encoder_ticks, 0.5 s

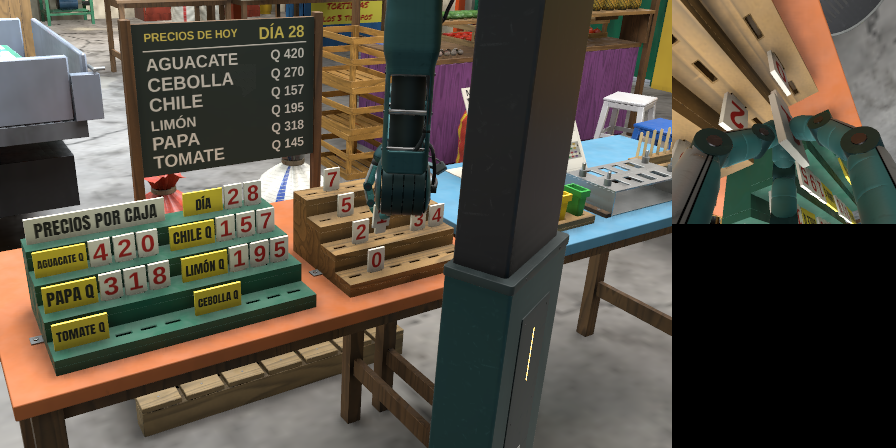R joints 58 -10 127 -3 -90 -152, 239 -195 167, 14 27 -95, -13 96 25, 2, tips 0 -7 151, 12 7 152, -6 4 151. Torso joints 827. Base. Camera -473 965 709, 53 -75 -39, -81 -59 2
2710,1931,3491,2011,1024,321,2,0,-7,151,12,7,152,-6,4,151,827,0,0,2048

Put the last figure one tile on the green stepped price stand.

2341,1865,3604,1860,925,635,3,0,5,144,-9,-5,139,11,-6,140,827,0,0,2048
